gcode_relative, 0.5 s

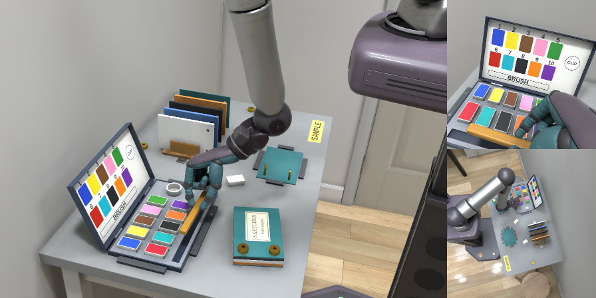R 385 241 68, -3 44 -90, 100 7 0, 3, tips 15 34 125, 16 59 126, 7 44 69, -10 41 61, -22 40 55. Base. Camera 27 931 705, 34 -77 -54, -90 -43 4

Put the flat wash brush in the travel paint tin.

G91 G1 X-1.0 Y20.5 Z-28.3 A0.4 B0.0 C3.1 S0.0
